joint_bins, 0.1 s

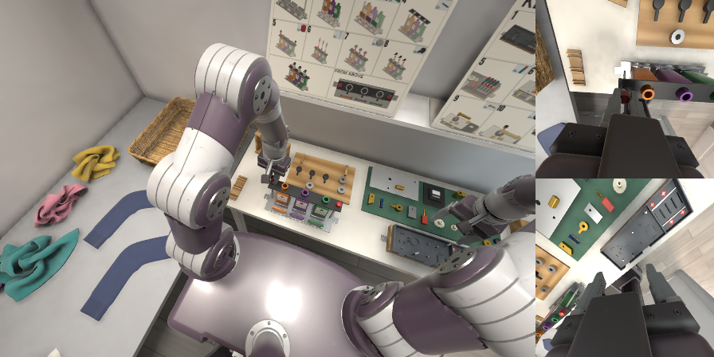R joints 33 22 18 104 1 36 -2, 375 -394 216, 0 1 -100, -53 -85 -1, 74. L joints -7 16 30 112 0 23 1, 377 148 171, 1 0 -100, -11 -99 0, 17. Torso joints 767. Base. Camera 4 24 827, 47 19 -86, 36 -93 0

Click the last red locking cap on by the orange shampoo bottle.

128 128 128 128 128 128 128 200 128 127 128 129 128 128 128 21 128 128 128 128
